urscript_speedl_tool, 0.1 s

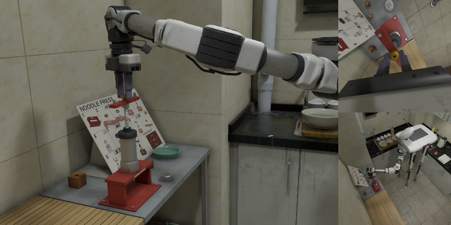R -141 168 979, 0 100 0, 73 0 -69, 26. Base. Camera 501, -1 23 97, 100 4 0

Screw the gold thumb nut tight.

speedl(in_tool([0.000, 0.000, 0.000, 0.00, 0.00, 2.00]), a=5)
rq_move(218)
set_base([0.000, 0.000, 0.00])
